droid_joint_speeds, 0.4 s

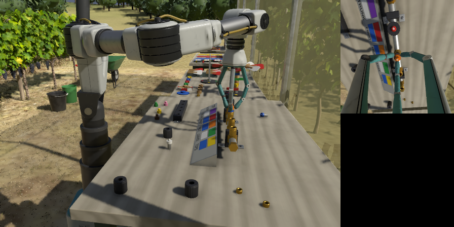R joints 95 50 -83 90 -90 98 -93, 566 -228 105, 0 0 -100, 68 -74 0, 22, tips 0 -17 200, 16 9 199, -15 9 200. Torso joints 302. Base. Camera 328 -1156 387, 2 95 -31, 100 -2 0

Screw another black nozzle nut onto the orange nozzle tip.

[0.00, 0.00, 0.00, 0.00, 0.00, 0.00, 0.00, 0.70, 0.000, -0.032, 0.000, 0.027, 0.016, 0.000, -0.029, 0.016, 0.000, 0.000, 0.000, 0.000, 0.000]
